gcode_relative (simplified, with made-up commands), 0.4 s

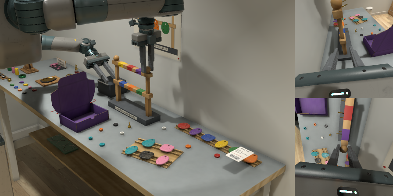R 597 -63 257, 0 0 -100, 100 8 0, 29. L 565 231 127, 10 -86 -50, -99 -12 0, 42. Base. Camera -295 -1435 826, 50 77 -40, 83 -55 -2

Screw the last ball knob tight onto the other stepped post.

T1 G91 G1 X-0.3 Y0.4 Z-0.2 A0.1 B-0.5 C-48.8 S23.2
